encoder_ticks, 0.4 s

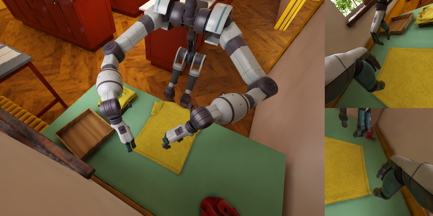R joints 94 21 -74 64 82 -54 -19, 900 29 110, 1 1 -100, 55 84 2, 38, tips 21 29 153, 30 87 155, 6 87 155. L joints 83 53 -60 94 76 -61 -5, 789 258 156, -1 2 -100, -76 65 2, 46, tips 21 -25 153, 30 -91 155, 6 -91 154. Torso joints 486. Base. Camera 1131 350 974, -51 -26 -82, -48 88 2
3115,2282,1207,2779,2982,1429,1827,38,21,29,153,30,87,155,6,87,155,2993,2650,1368,3122,2911,1350,1988,46,21,-25,153,30,-91,155,6,-91,154,486,0,0,2048

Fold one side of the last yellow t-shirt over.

3108,2264,1229,2735,3049,1390,1679,38,21,29,153,30,87,155,6,87,155,2969,2687,1367,3243,2968,1353,1929,47,21,-24,153,30,-91,155,6,-92,154,486,0,0,2048
